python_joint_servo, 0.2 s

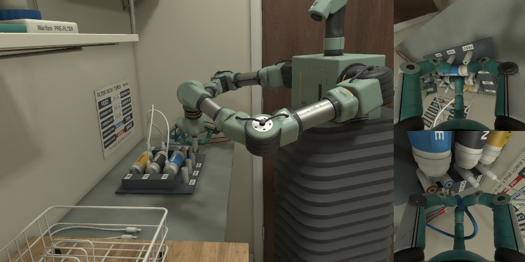R joints 79 58 -93 115 82 -121 149, 521 -427 117, 38 -55 -74, 50 -55 67, 12, tips 0 -13 130, 13 7 130, -13 7 130. L joints 72 4 -60 79 -136 115 103, 504 -104 174, -13 -41 -90, 28 86 -43, 32, tips 0 24 133, 21 -13 132, -21 -13 133. Torso joints 444. Base. Camera 777 1004 552, -23 -93 -27, -96 26 -6
right.servo_j([1.376, 1.014, -1.629, 2.004, 1.432, -2.117, 2.609])
right.gripper.move(0.012)
right.move_thumb(0.000, -0.013, 0.130)
right.move_index(0.013, 0.007, 0.130)
right.move_middle(-0.013, 0.007, 0.130)
left.servo_j([1.264, 0.076, -1.045, 1.382, -2.371, 2.002, 1.794])
left.gripper.move(0.032)
left.move_thumb(0.000, 0.024, 0.133)
left.move_index(0.021, -0.013, 0.132)
left.move_middle(-0.021, -0.013, 0.133)
torso.move(0.444)
base.move(0.000, 0.000, 0.000)

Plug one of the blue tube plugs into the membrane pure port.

right.servo_j([1.367, 1.014, -1.618, 1.985, 1.426, -2.083, 2.601])
right.gripper.move(0.000)
right.move_thumb(0.000, -0.011, 0.130)
right.move_index(-0.002, 0.003, 0.119)
right.move_middle(0.001, 0.004, 0.119)
left.move_index(0.021, -0.012, 0.132)
left.move_middle(-0.021, -0.012, 0.133)
